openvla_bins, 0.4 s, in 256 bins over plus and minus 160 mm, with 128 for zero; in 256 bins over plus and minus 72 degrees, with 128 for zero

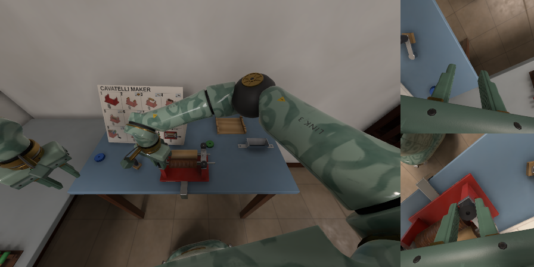R -157 120 521, 0 66 75, -92 -29 26, 26. L -406 139 406, 1 66 75, -66 57 -50, 36. Base. Camera 592, 0 -67 -74

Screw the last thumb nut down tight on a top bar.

128 128 128 129 184 192 0 128 128 128 128 128 128 83 128 128 128
